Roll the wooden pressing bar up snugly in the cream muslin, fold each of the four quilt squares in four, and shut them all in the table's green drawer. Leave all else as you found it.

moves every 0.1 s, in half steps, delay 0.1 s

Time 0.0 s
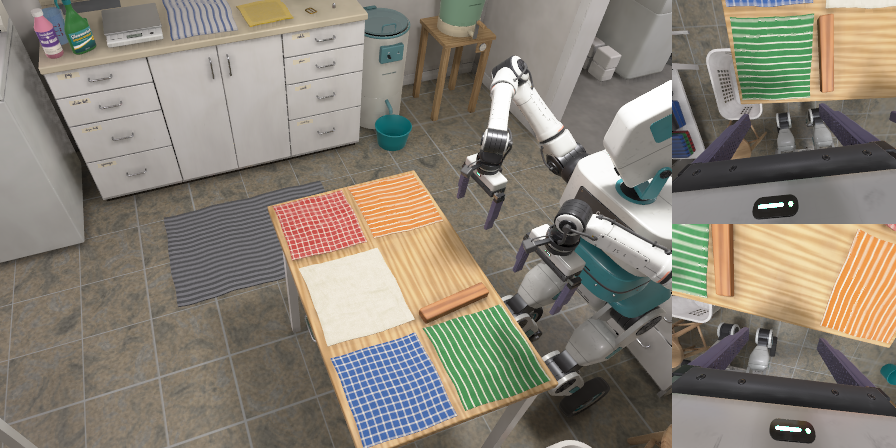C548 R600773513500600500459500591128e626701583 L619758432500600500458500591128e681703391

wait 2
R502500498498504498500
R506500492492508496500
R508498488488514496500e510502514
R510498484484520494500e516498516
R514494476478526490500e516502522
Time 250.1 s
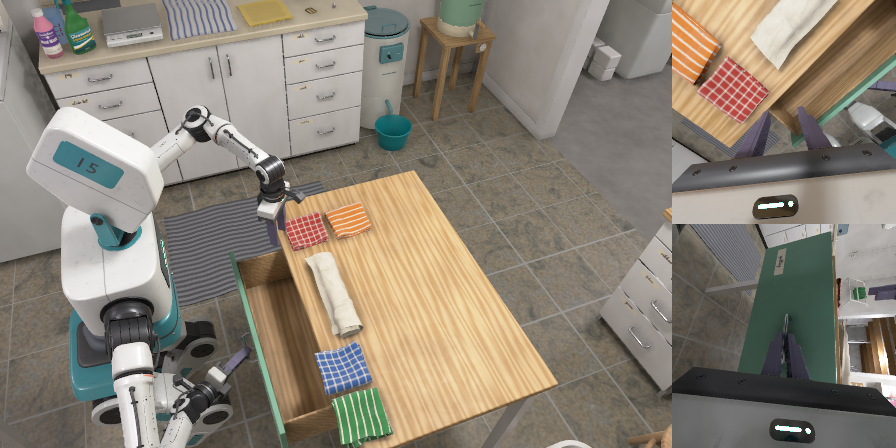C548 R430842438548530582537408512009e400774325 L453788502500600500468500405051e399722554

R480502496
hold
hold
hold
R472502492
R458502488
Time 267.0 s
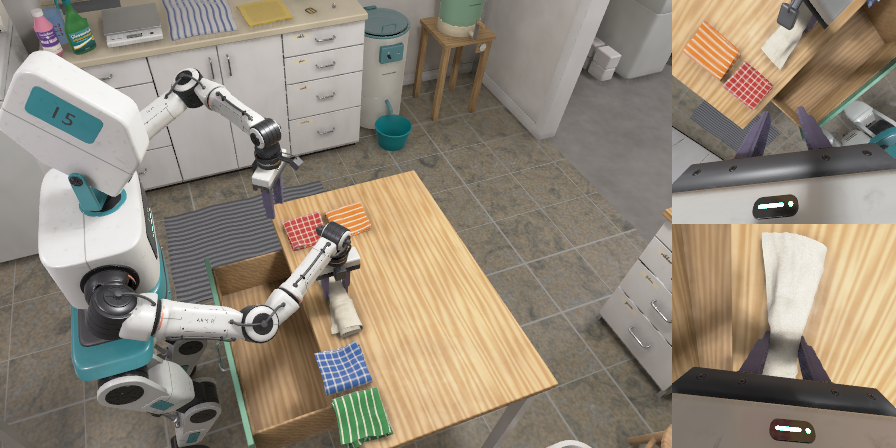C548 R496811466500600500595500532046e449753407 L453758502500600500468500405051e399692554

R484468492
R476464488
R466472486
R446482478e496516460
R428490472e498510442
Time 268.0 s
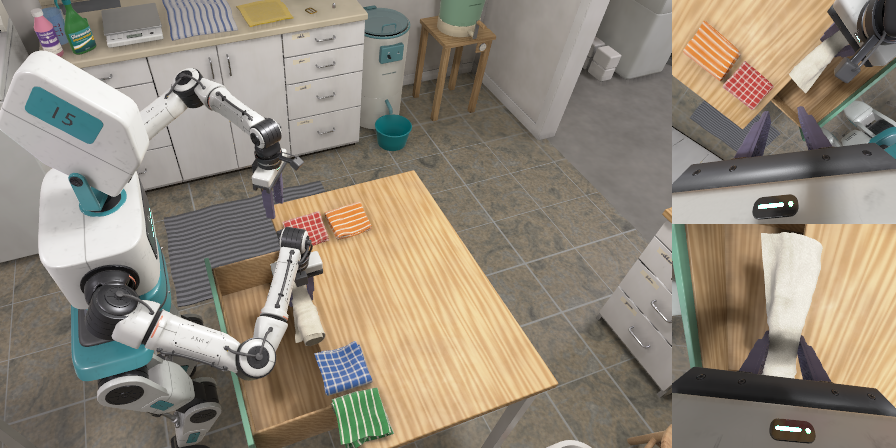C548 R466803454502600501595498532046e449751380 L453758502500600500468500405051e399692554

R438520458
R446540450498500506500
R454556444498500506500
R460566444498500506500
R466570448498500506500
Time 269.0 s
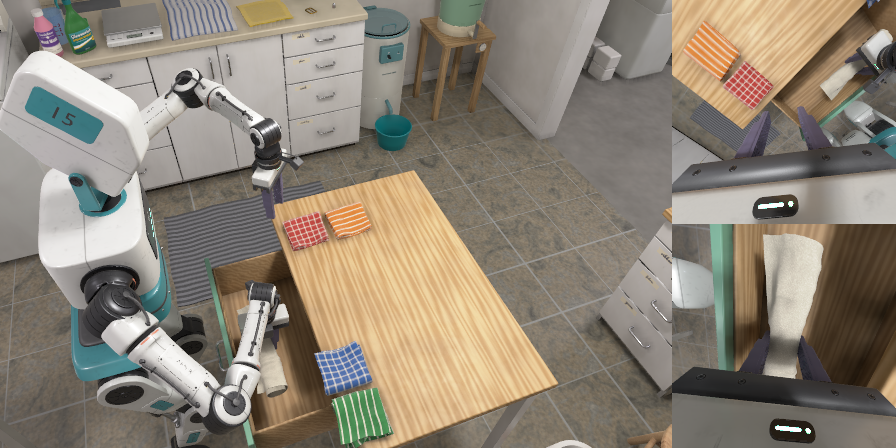C548 R443834430491600497594509532046e435760359 L453758502500600500468500405051e399692554

R484576484498500508500
R488564486498500506500
R492554492498500504500
R494542496
R496534498500500502500
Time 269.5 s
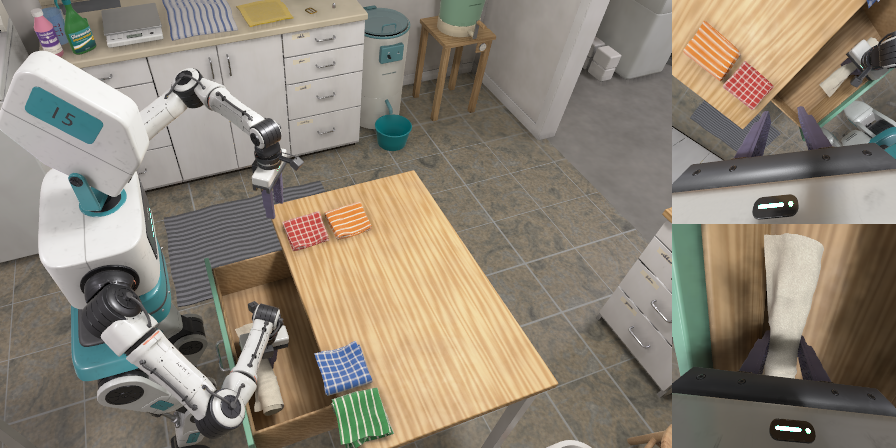C548 R440853427485599495593516532046e432765360 L453758502500600500468500405051e399692554

R498528500
R498526500
R496520500
R498514498498500500500
R500508500
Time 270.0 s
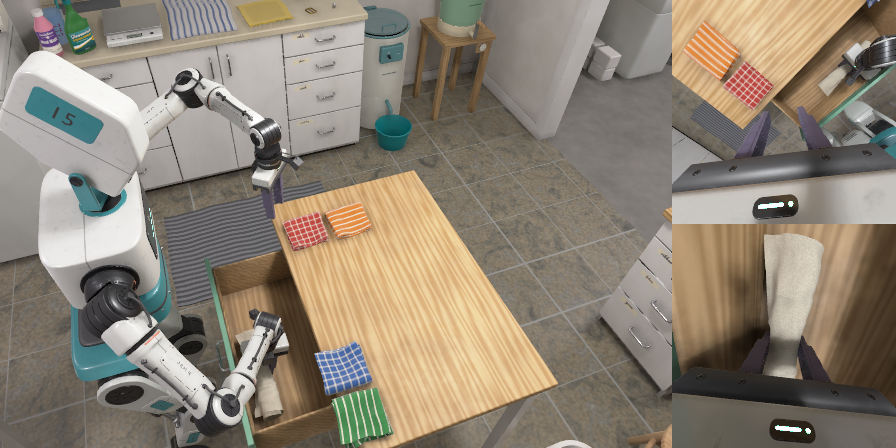C548 R439860426484599495593517532046e431768362 L453758502500600500468500405051e399692554

hold
hold
hold
R500500500500500500504
R500502500500500500516
R500502500
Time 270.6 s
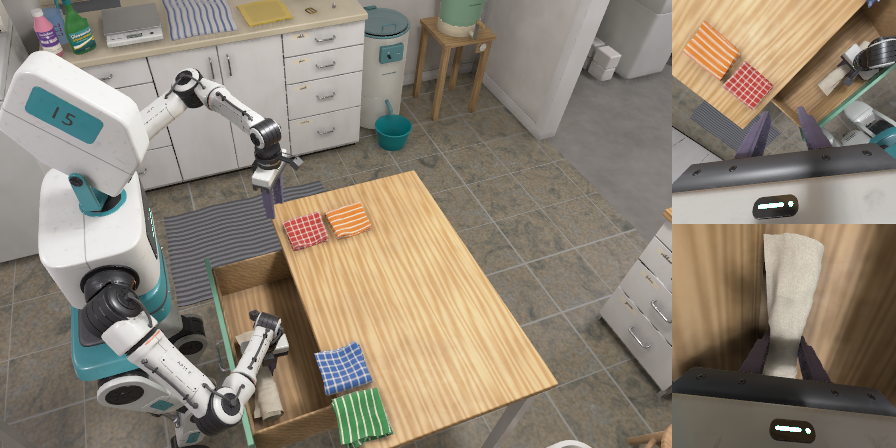C548 R439861426484599494593517532051e431768362 L453758502500600500468500405051e399692554

hold
hold
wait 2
R500496500500500500508
R502490500
R504480500
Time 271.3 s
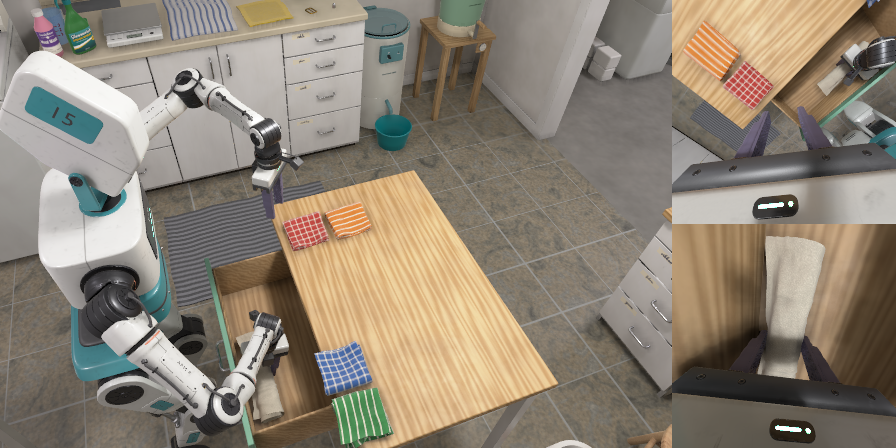C548 R439860426484599494593517532065e431768362 L453758502500600500468500405051e399692554

R504470502502500498500
R506458502
R512448502502502496500
R520442500502502490500
R526440494504500486500
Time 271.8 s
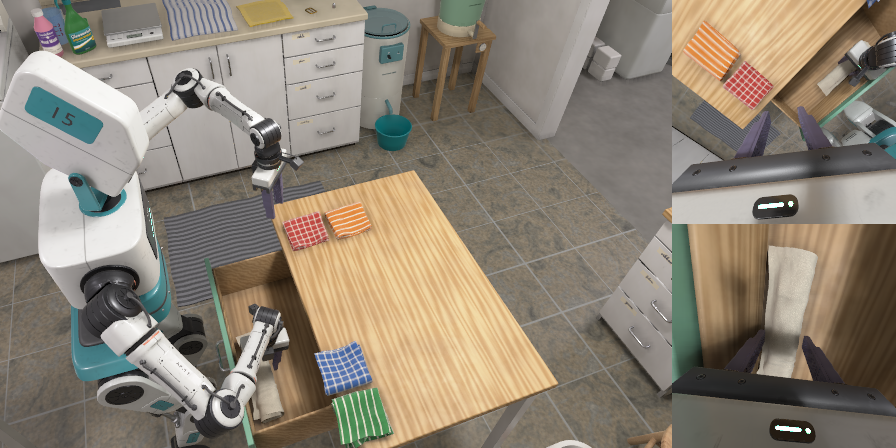C548 R441849427487599496594514531070e432763358 L453758502500600500468500405051e399692554

R538436484508500478500
R550432476510500470500
R552432468510500466500
R552434466512500466500
R546440466512500466500
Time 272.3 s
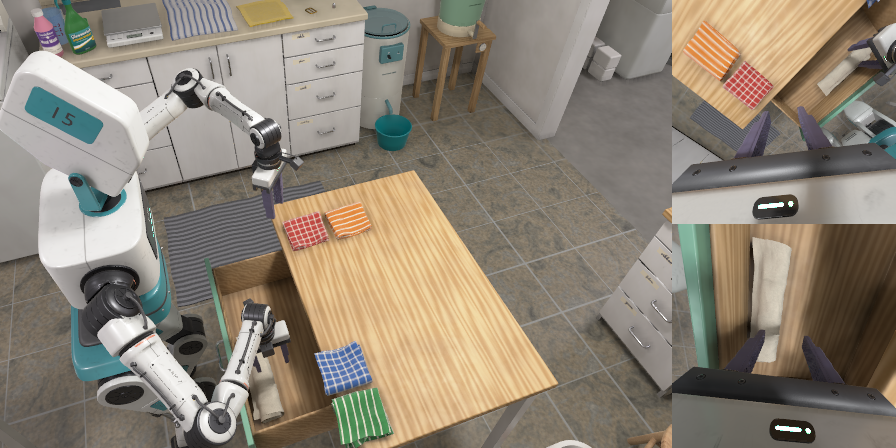C548 R453831421513599504594487531070e428751344 L453758502500600500468500405051e399692554

R542444468510500468500
R536446468510500468500
R534446466510500468500
R534450466510500468500
R534454466510500468500
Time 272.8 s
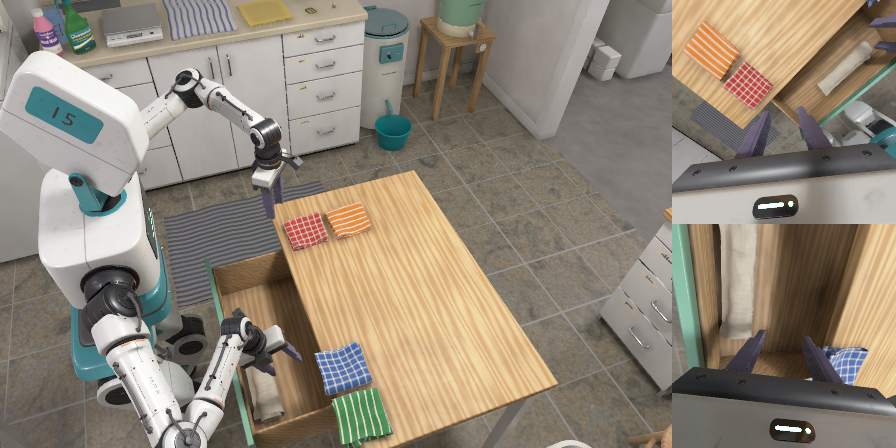C548 R464816412542590514585455528070e417737330 L453758502500600500468500405051e399692554

R534462466512500468500
R534470468512500468500
R540478472510500468500
R546484474510500466500
R546490476510500466500
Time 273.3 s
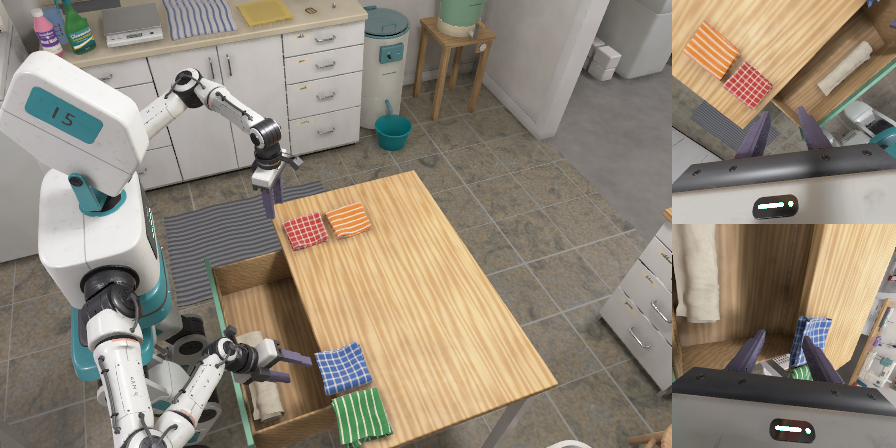C548 R474807403567571522567430522070e409725324 L453758502500600500468500405051e399692554

R538494482510500472500
R524496490506500484500
hold
R502498500500500498500
hold
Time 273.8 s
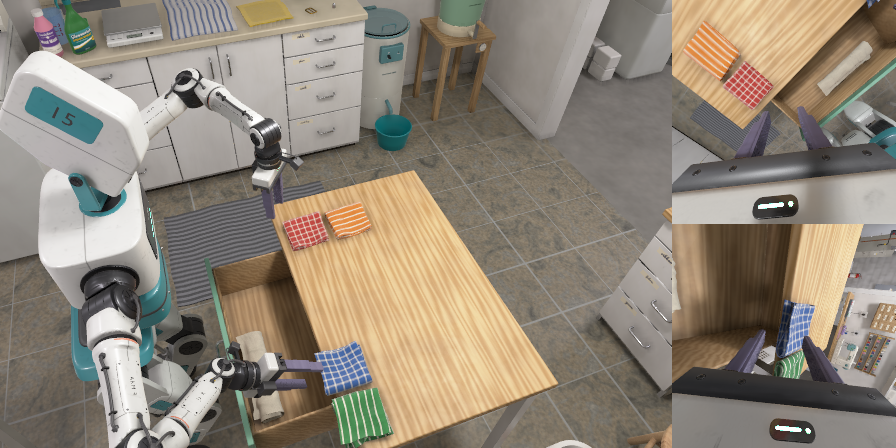C548 R481806400577558526555418518070e408725324 L453758502500600500468500405051e399692554

hold
R506506502
R514512504
R518516506
R520516506
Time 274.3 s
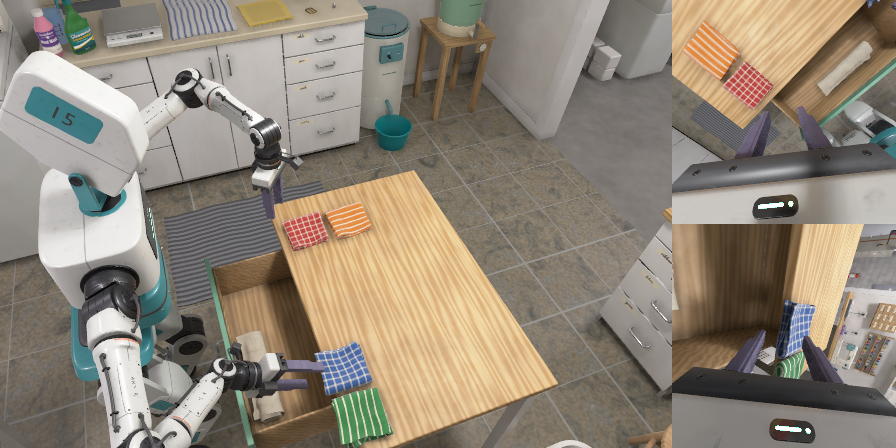C548 R482808401578557526554418518070e409728325 L453758502500600500468500405051e399692554

R518516506
R514514506
hold
hold
hold
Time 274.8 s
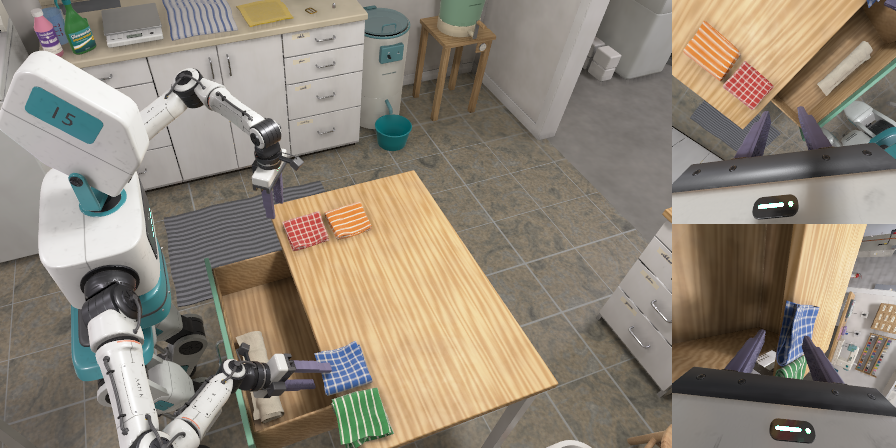C548 R486811402578557526554418518070e411731326 L453758502500600500468500405051e399692554

R500500500500500500490
hold
hold
hold
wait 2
R502500500500500500490
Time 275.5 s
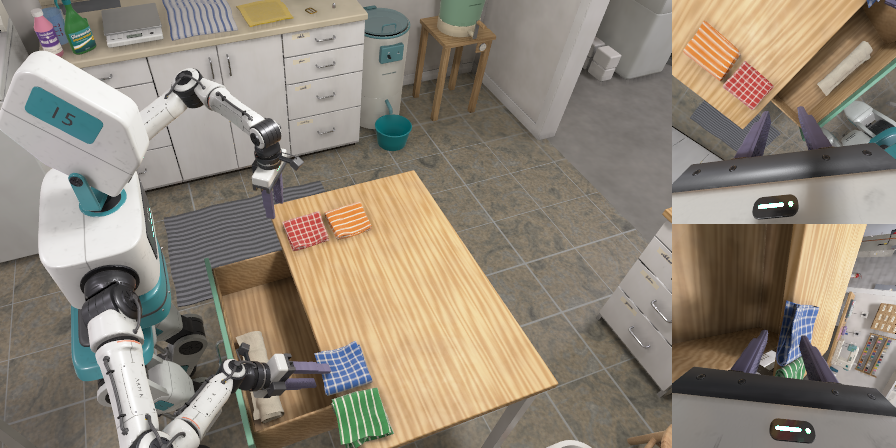C548 R486811402578557526554418518060e411731326 L453758502500600500468500405051e399692554

R504500500
R504500502500500500490
R504500502
R506500500500500500490
R506500500
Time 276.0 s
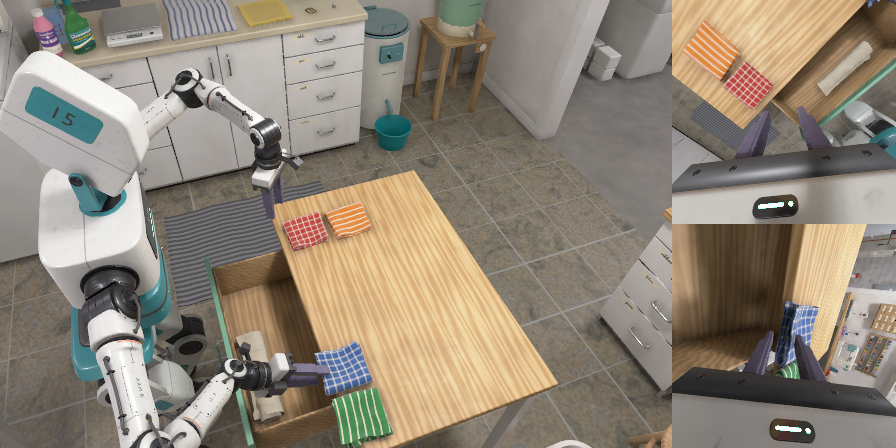C548 R487811402578557526554418518031e411732326 L453758502500600500468500405051e399692554

R506500502500500500490
R504500502
R504500502500500500490
R506500502
R506500502500500500495
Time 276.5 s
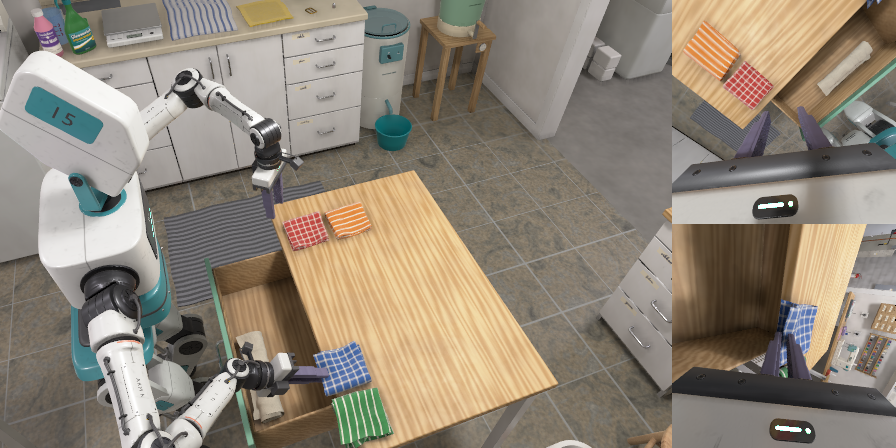C548 R488811403578557526554418518010e412733326 L453758502500600500468500405051e399692554

R504500502500500500495
R504500502
R504500502
R504500502
hold
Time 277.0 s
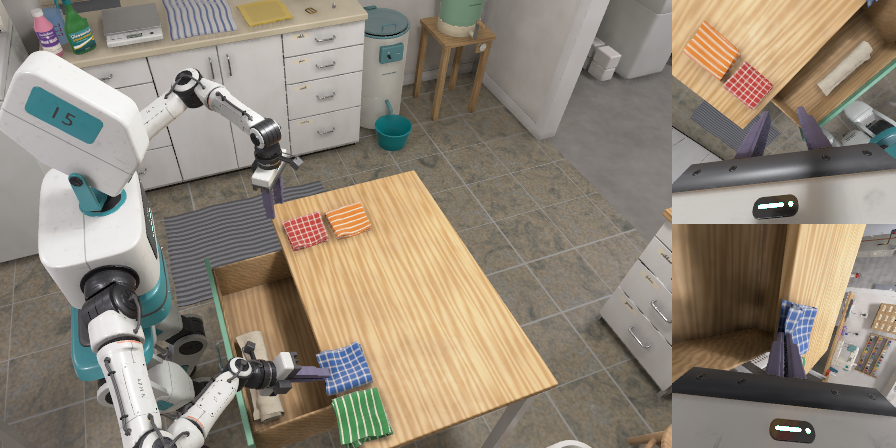C548 R489811403578557526554418518003e412733327 L453758502500600500468500405051e399692554

hold
hold
R500500500500500500515
hold
hold
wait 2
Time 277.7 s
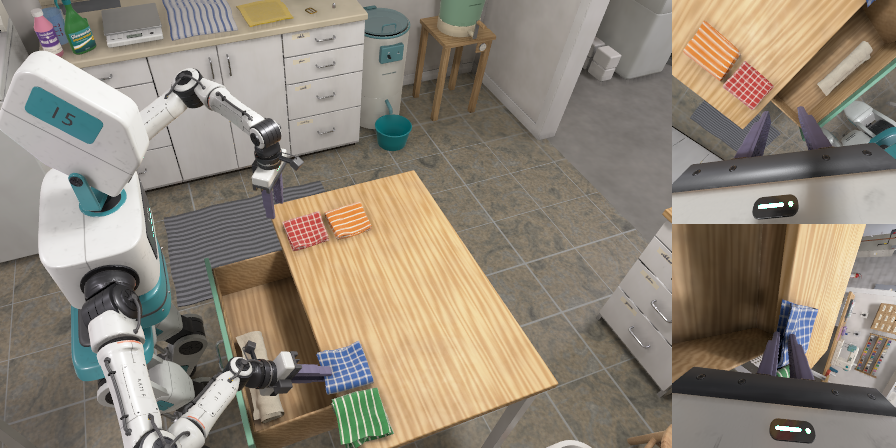C548 R490811403578557526554418518018e412733327 L453758502500600500468500405051e399692554

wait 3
R492498496500500500507
R482494494500500500517
R476494492
R476496492500500500537
R476500492
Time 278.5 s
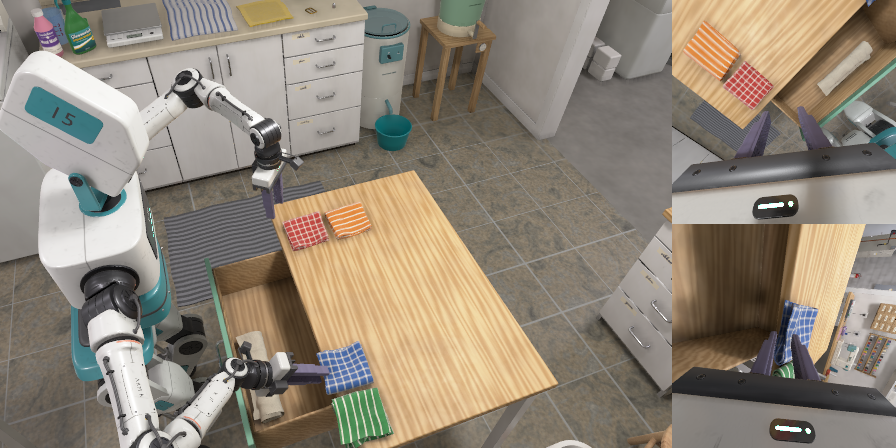C548 R486810402578557526554418518045e410730325 L453758502500600500468500405051e399692554

R478506492500500500505
R490510496
R506512502
R518510506
R524504508
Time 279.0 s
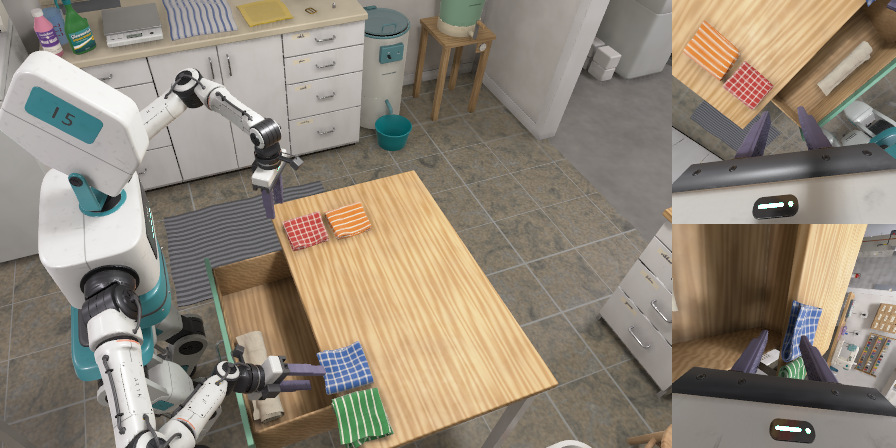C548 R484812401578557526554418518060e410731325 L453758502500600500468500405051e399692554

R524502510
R522500508
R512500504
hold
hold
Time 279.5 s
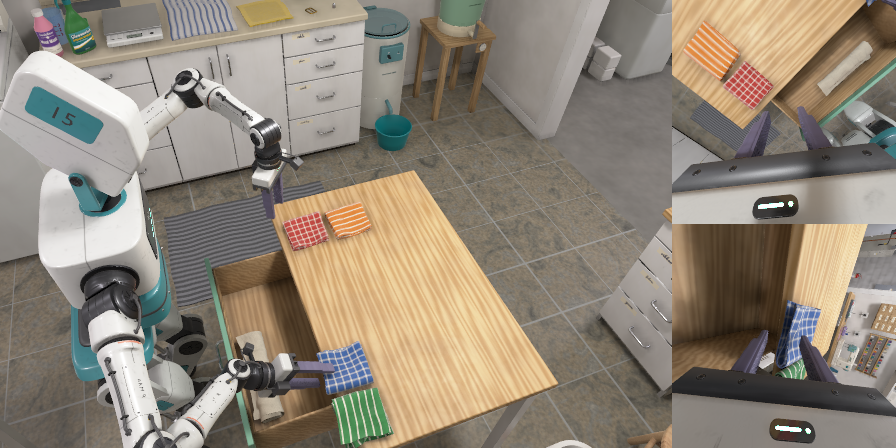C548 R488812403578557526554418518060e412734327 L453758502500600500468500405051e399692554

R506498496
R510498492
R512500492
R510500494
R506498496
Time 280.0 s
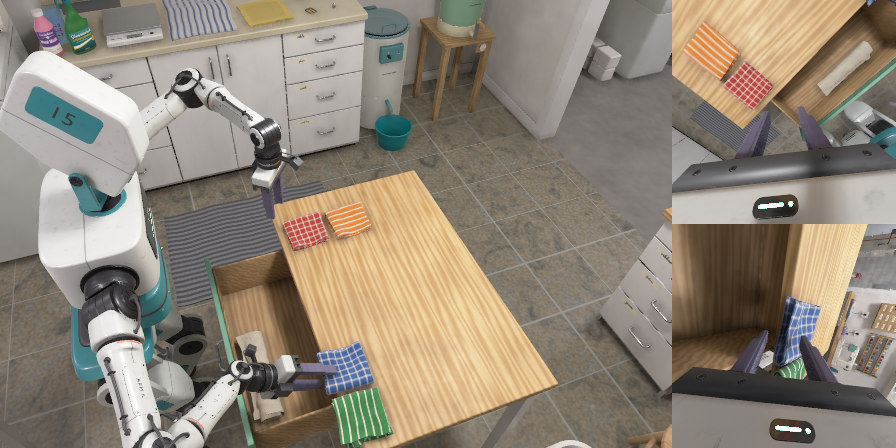C548 R491812401578557526554418518060e412733326 L453758502500600500468500405051e399692554

hold
R500500500
R500500502500500500487
hold
R500500500
hold
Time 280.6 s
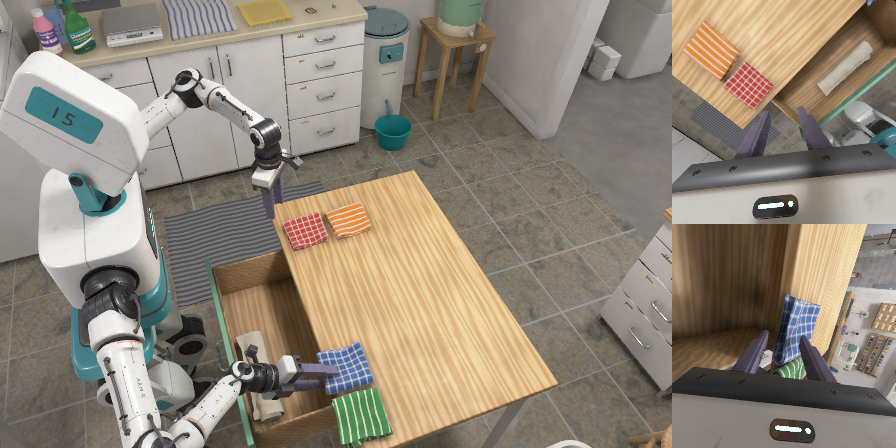C548 R491812401578557526554418518047e412733326 L453758502500600500468500405051e399692554

R500500500500500500488
hold
R500500500500500500489
hold
R500500500500500500490
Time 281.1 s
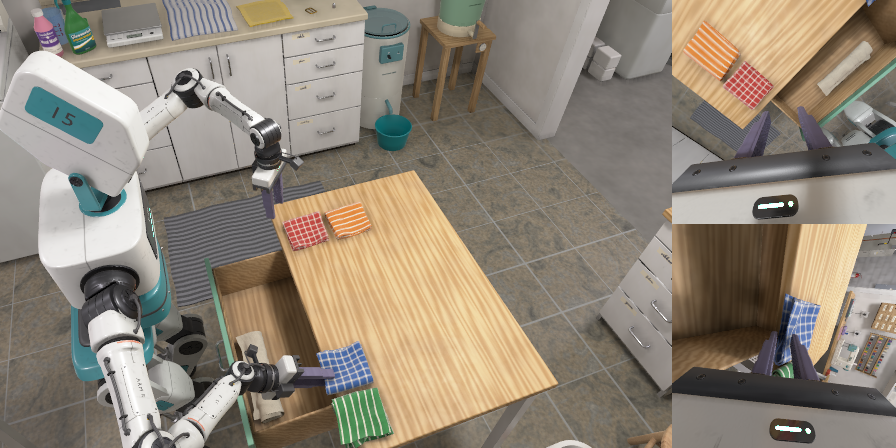C548 R491812401578557526554418518024e412733326 L453758502500600500468500405051e399692554

R500500500500500500490
R500500500500500500497
hold
hold
hold
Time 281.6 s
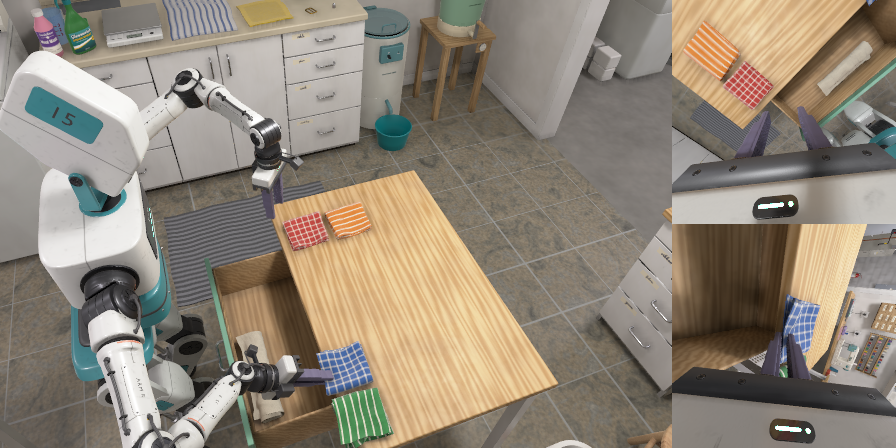C548 R491812401578557526554418518011e412733326 L453758502500600500468500405051e399692554

R500500500500500500495
R500500500500500500495
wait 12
R500502500
hold
hold
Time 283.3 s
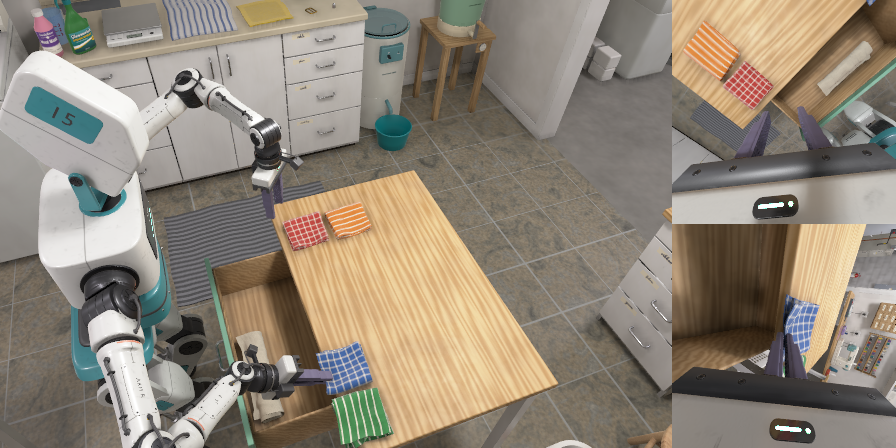C548 R491812401578557526554418518005e412733326 L453758502500600500468500405051e399692554

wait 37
R492490498498500506500
R482476498496500514500
R476468500494500518500
R474464502494500518500
R466464504492500520500
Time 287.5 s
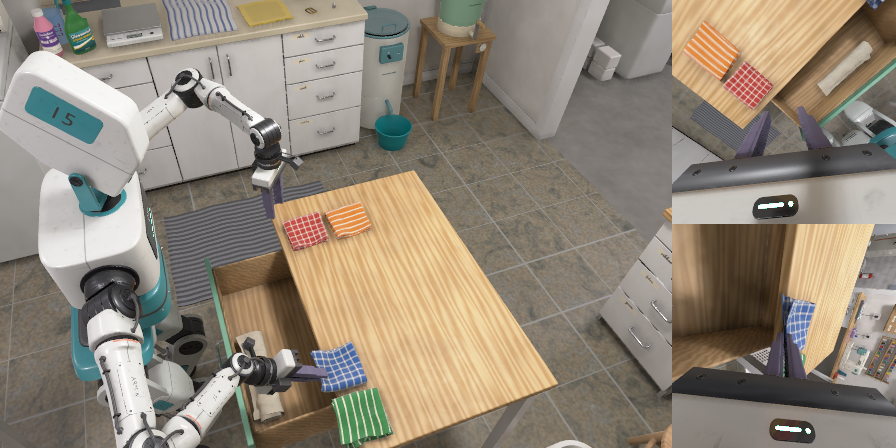C548 R486806401571566524563425521004e410726325 L453758502500600500468500405051e399692554

R458464510492500524500
R452466520492500526500
R446470524492500526500
R446480528492500526500
R448490532492500522500
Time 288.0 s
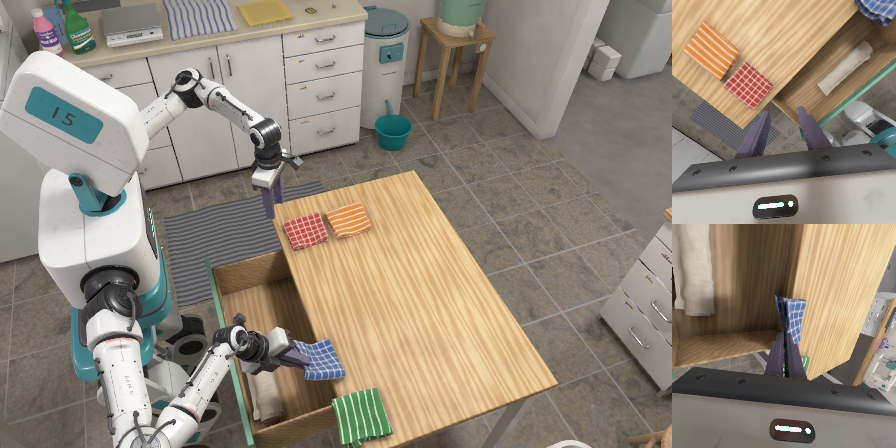C548 R473797406554582518578443526004e411725325 L453758502500600500468500405051e399692554

R450500536494500520500
R450508542496500516500
R450514546496500514500e548546538
R454518546496500512500
R466520540496500510500
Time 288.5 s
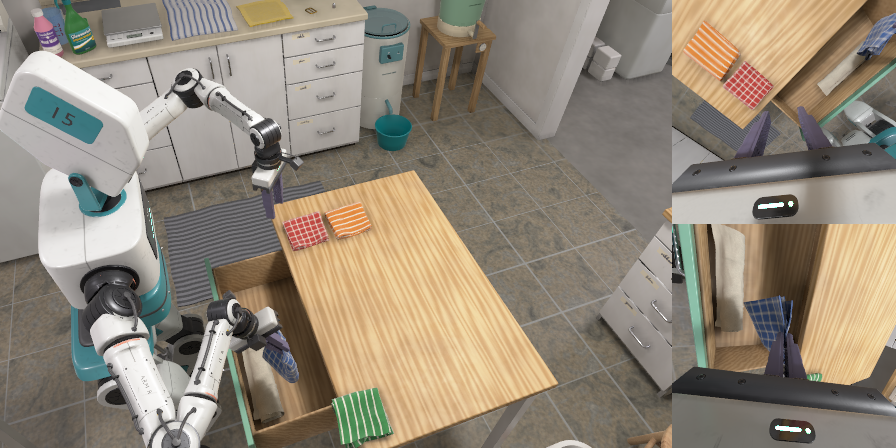C548 R460799418541590514585457529004e423737334 L453758502500600500468500405051e399692554

R476526534
R486536528
R492548524
R498560520
R500564520
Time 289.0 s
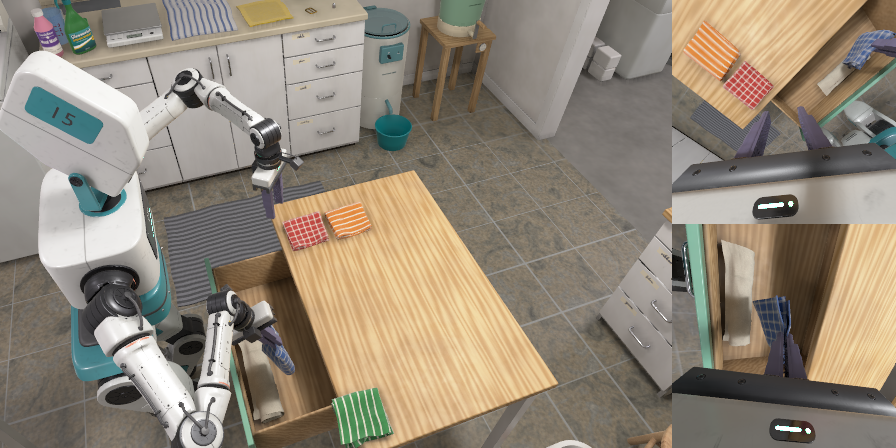C548 R456810425539591513586459529004e427748341 L453758502500600500468500405051e399692554

R498558516
R498546512
R500526506
hold
hold
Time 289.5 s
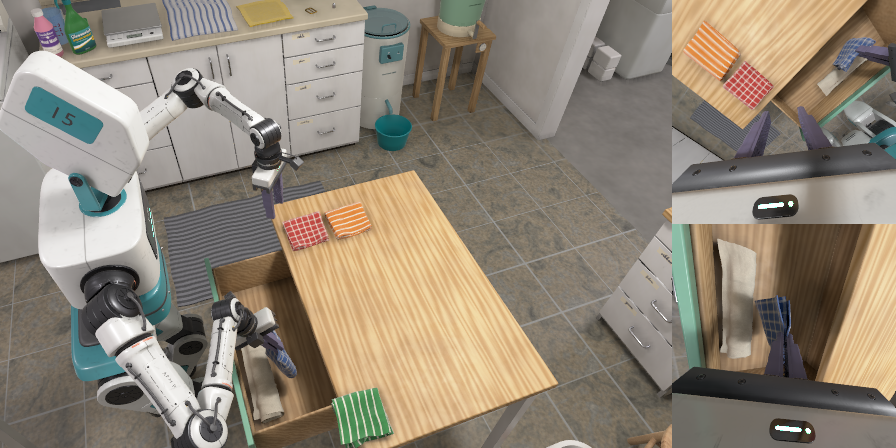C548 R456820428539591513586459529004e427754344 L453758502500600500468500405051e399692554

hold
hold
hold
hold
hold
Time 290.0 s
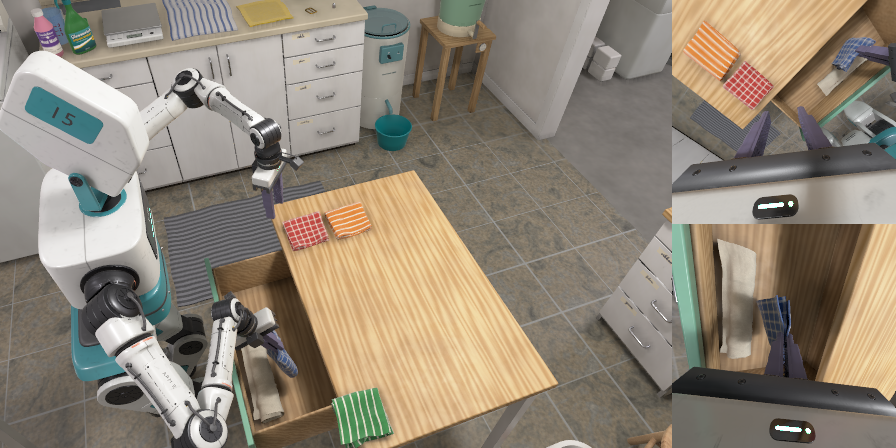C548 R456820428539591513586459529004e427753344 L453758502500600500468500405051e399692554

hold
hold
hold
hold
hold
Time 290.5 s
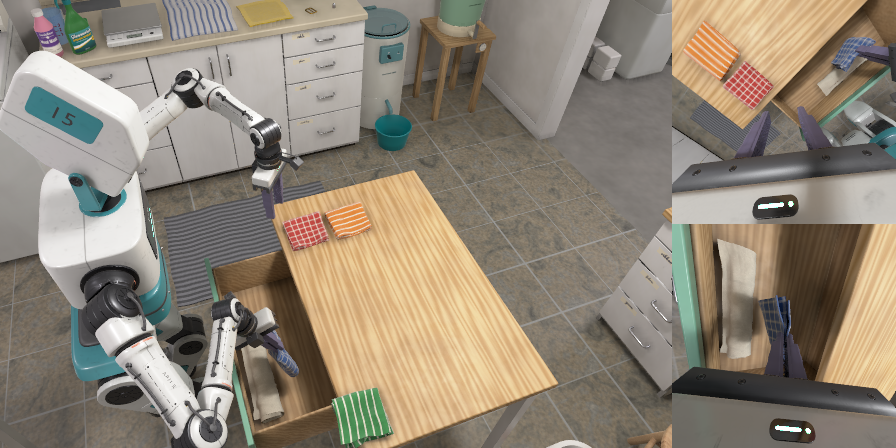C548 R456820428539591513586459529004e427753344 L453758502500600500468500405051e399692554

hold
hold
R518512506502500494500
R536524512504500488500
R546530516506500484500
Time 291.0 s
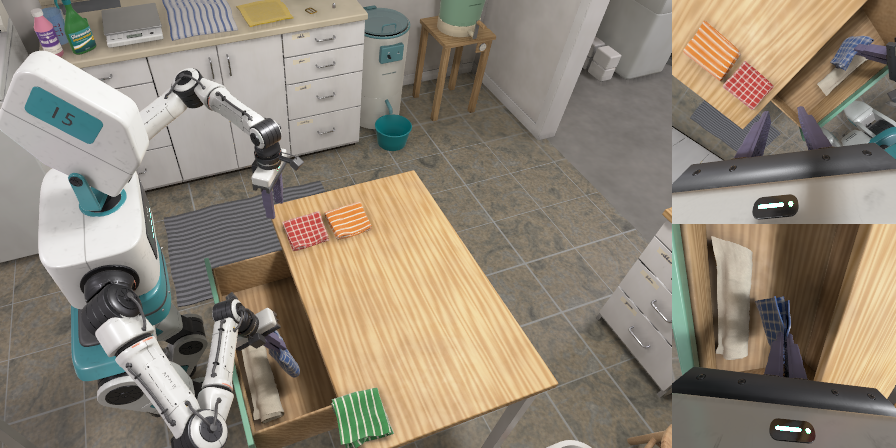C548 R460823429543589514585455529004e427755345 L453758502500600500468500405051e399692554

R552530518506500480500
R552530516506500480500
R550526516506500482500
R548522516506500484500
R548518516506500486500
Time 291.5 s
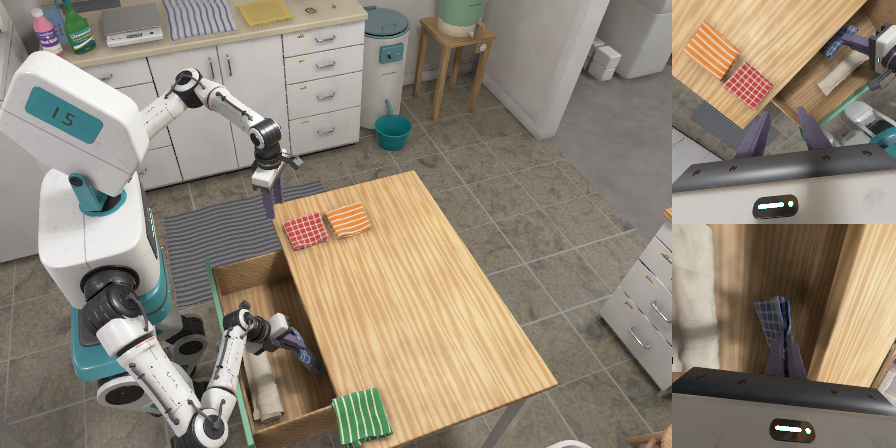C548 R474830434557580519576440526004e426761348 L453758502500600500468500405051e399692554

R542518514504500488500
R532518512504500492500
R514520504
R498520500500500500500
R488524496498500504500
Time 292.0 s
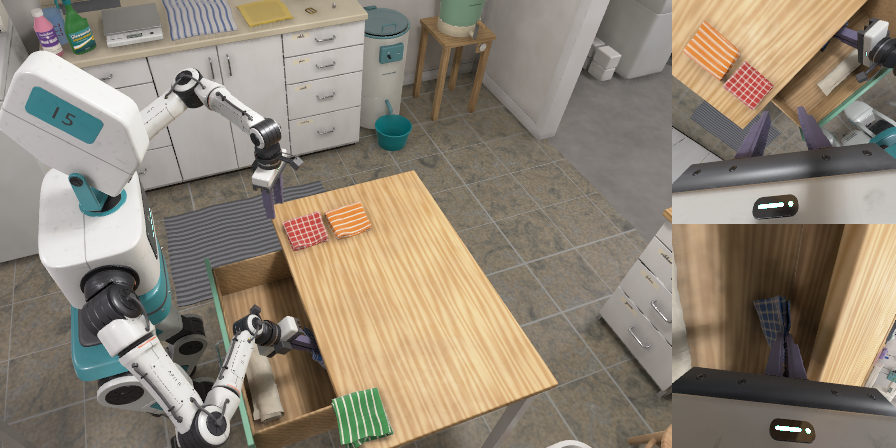C548 R480836436561576521572435524004e425764351 L453758502500600500468500405051e399692554

R484524494498500506500
R480524494498500506500
R480524494498500508500
R480526492496500510500
R478526492496500510500e504498502
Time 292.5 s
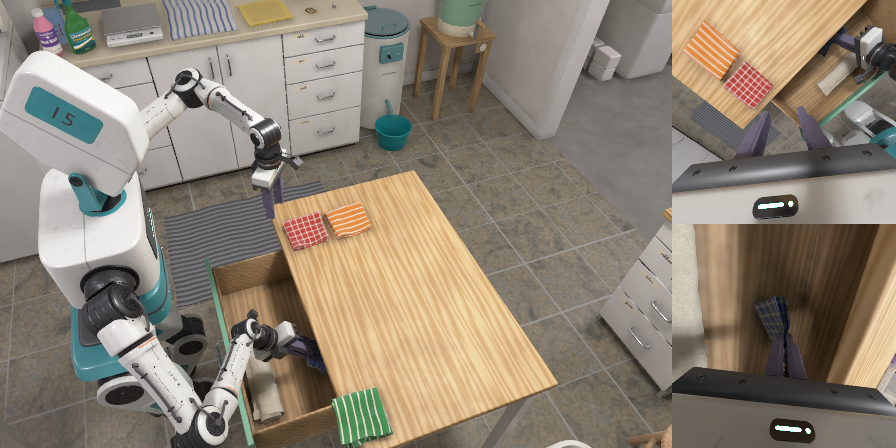C548 R475842434556581519576441526004e424765351 L453758502500600500468500405051e399692554

R476524492496500510500
R478524492496500510500
R480526494496500510500
R480528494498500512500
R480528494498500512500
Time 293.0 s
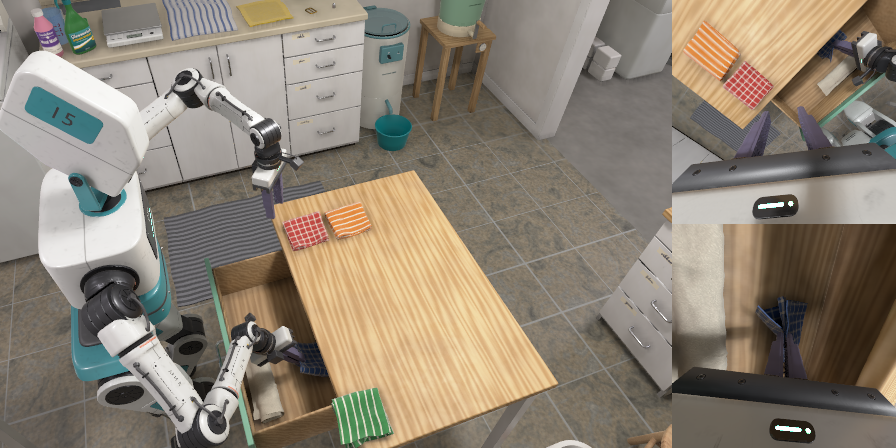C548 R469849432548586516582449527004e425765352 L453758502500600500468500405051e399692554

R482528492496500510500
R482528496496500510500
R484526496496500510500
R486522496498500508500
R490518496498500506500
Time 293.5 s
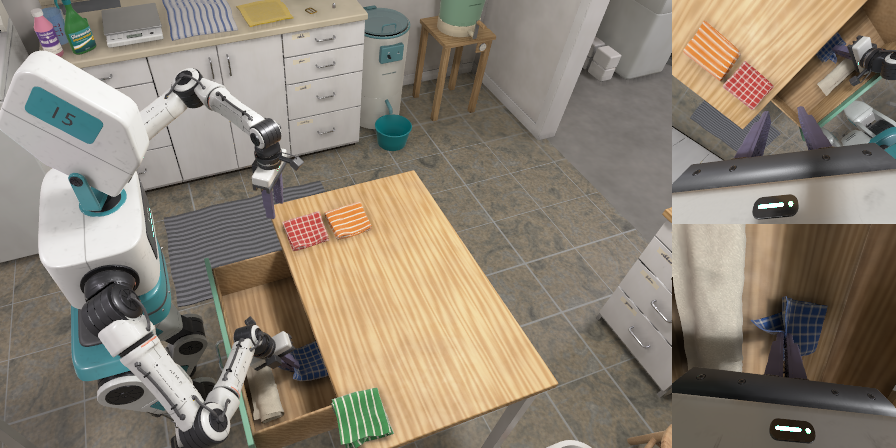C548 R465857431540591514586458529004e425767353 L453758502500600500468500405051e399692554

hold
R498502500
hold
hold
R502484500502500498500
R504468500502500496500
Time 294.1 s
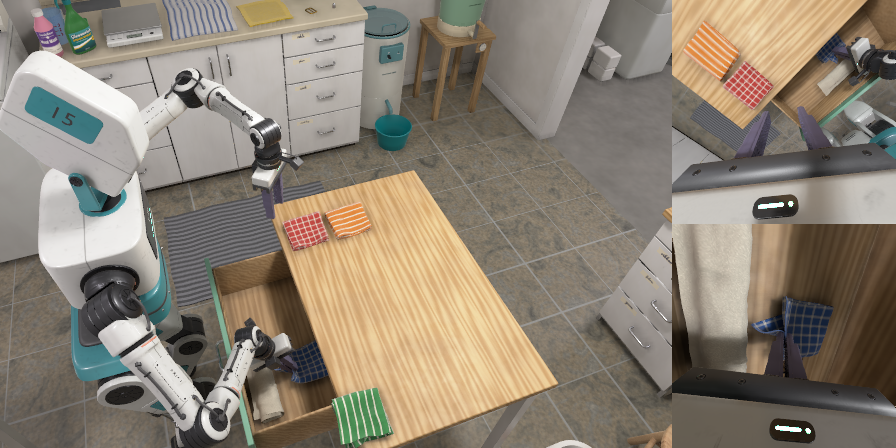C548 R464857431539591513586458529004e425767353 L453758502500600500468500405051e399692554

R506458502502500492500
R508456502502500490500
R508454502504500488500
R512452504506500484500
R516450506508500480500
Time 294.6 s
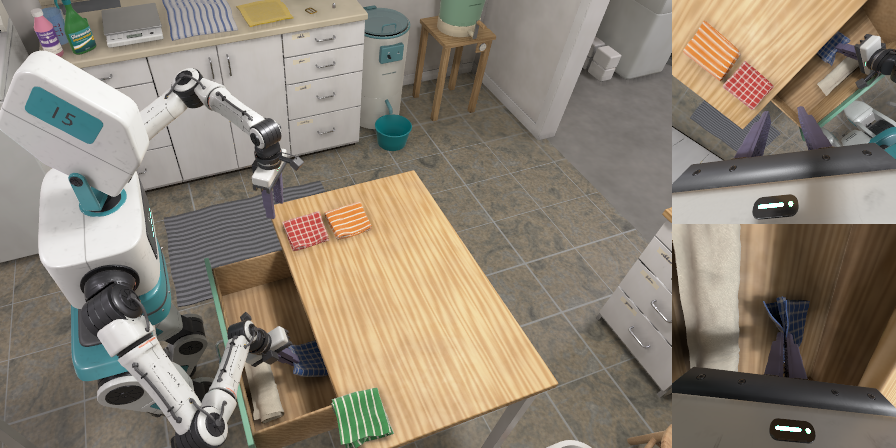C548 R466844431549586516581449527004e424764349 L453758502500600500468500405051e399692554

R520450506508500474500
R524456506508500472500
R524462508510500472500
R528470510510500470500
R532478512510500470500e492510502
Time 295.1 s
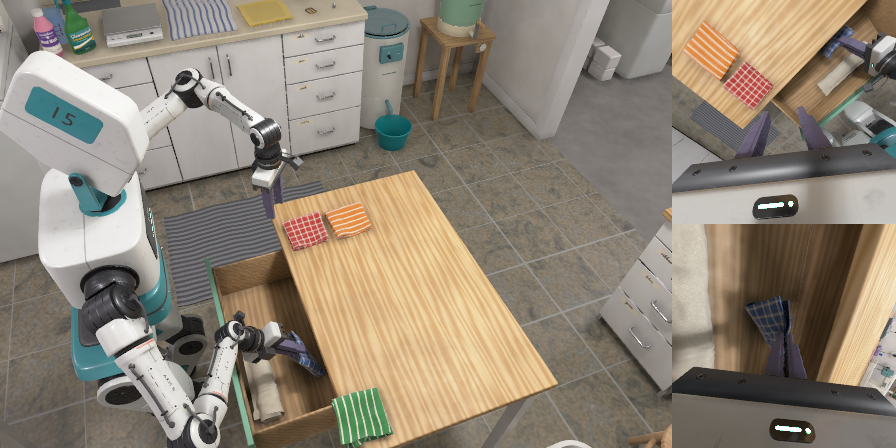C548 R473833433569569523566428522004e420764346 L453758502500600500468500405051e399692554

R534482514510500472500
R536486512508500476500
R534494512506500480500
R534500512506500482500
R530502510504500486500
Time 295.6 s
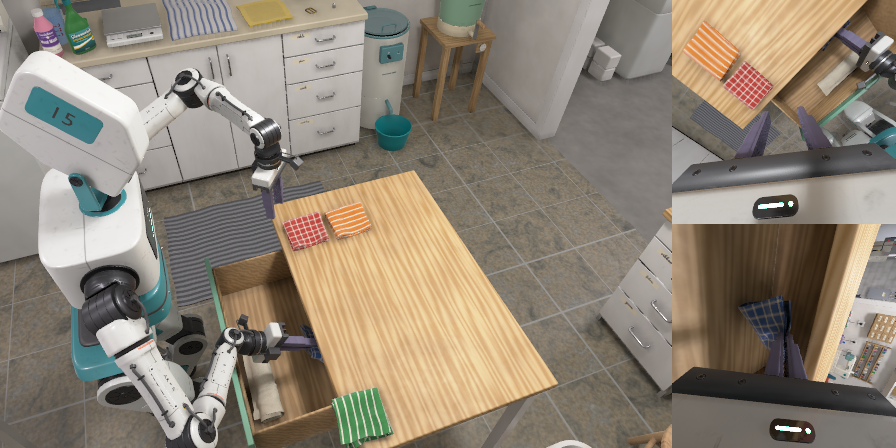C548 R482830437582551527548414516004e419768349 L453758502500600500468500405051e399692554

R524502508504500490500
R514502504
hold
hold
hold
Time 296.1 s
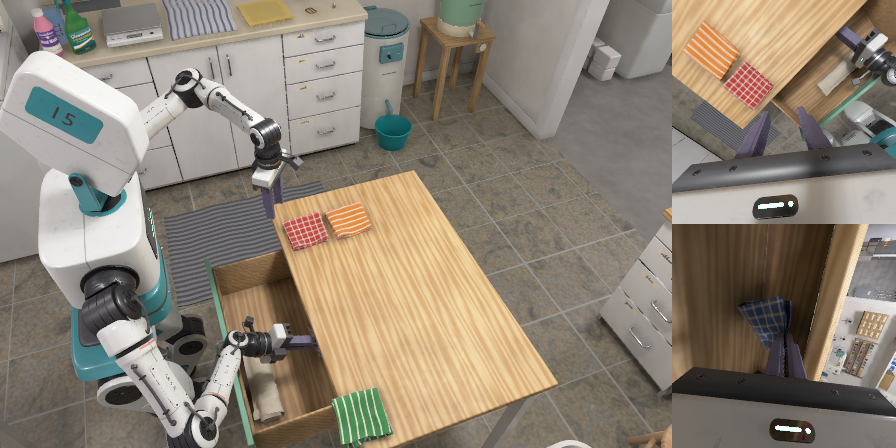C548 R485831438584547528545412515004e419770350 L453758502500600500468500405051e399692554

hold
hold
hold
hold
hold
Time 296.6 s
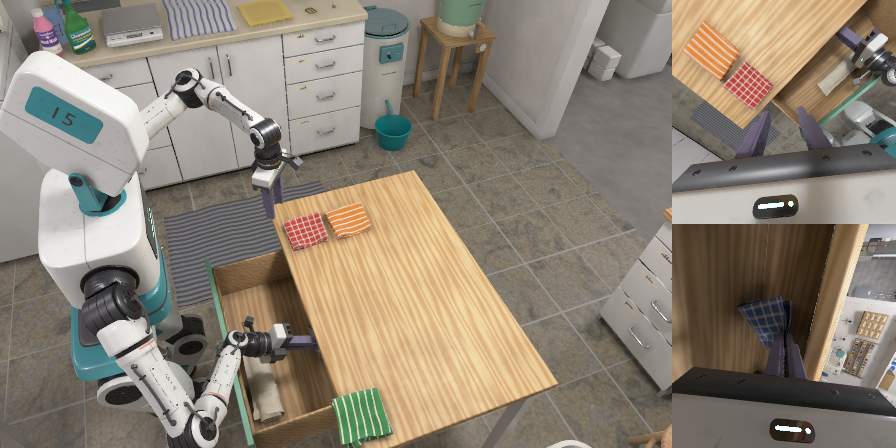C548 R485831438584547528545412515004e419769350 L453758502500600500468500405051e399692554

hold
hold
hold
hold
R498510500496500506500
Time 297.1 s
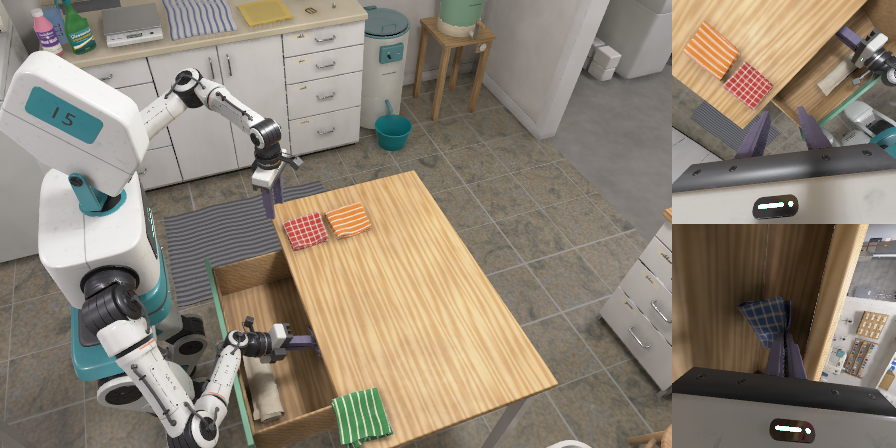C548 R485831438584547528545412515004e419769350 L453758502500600500468500405051e399692554

R494520498494500514500
R490520498494500518500
R482516494494500518500
R474512490494500518500
R466510488494500520500
